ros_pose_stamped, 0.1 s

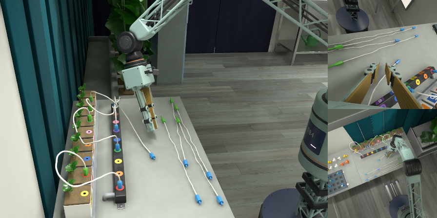R 858 -39 897, -22 40 -89, 47 84 27, 24. Base. Camera 1007 1041 1583, -16 -86 -49, -99 16 4
pose: {position: {x: 0.8577, y: -0.0390, z: 0.8974}, orientation: {x: -0.221, y: -0.946, z: -0.177, w: 0.156}}
gripper: {position: 0.0240}
base: {forward: 0.0000, left: 0.0000, turn_left: 0.000}

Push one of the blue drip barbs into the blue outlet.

pose: {position: {x: 0.8728, y: -0.0311, z: 0.8935}, orientation: {x: -0.318, y: -0.890, z: -0.235, w: 0.228}}
base: {forward: 0.0000, left: -0.0001, turn_left: 0.000}
